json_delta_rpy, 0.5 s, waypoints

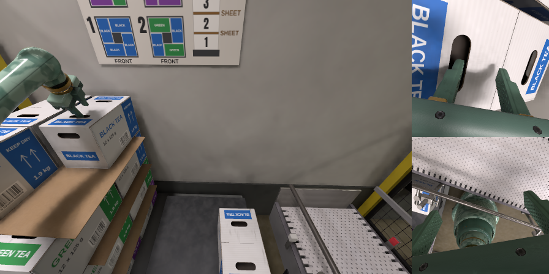R 272 -449 796, 0 1 -100, -65 -76 -1, 110. L 571 643 810, 45 33 -83, 81 23 53, 44. Base. Head 17 33. Camera 178 26 1047, 80 25 -55, 29 -96 0

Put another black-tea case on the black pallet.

{"right": {"position": {"x": 0.3, "y": 0.0, "z": -0.1}}, "left": {"position": {"x": 14.4, "y": 10.7, "z": -20.4}, "rotation": {"roll": 1.4, "pitch": -4.3, "yaw": -0.1}}, "base": {"forward": 0.0, "left": -0.1, "turn_left": 0.0}, "head": {"pan": -0.1, "tilt": -0.2}}
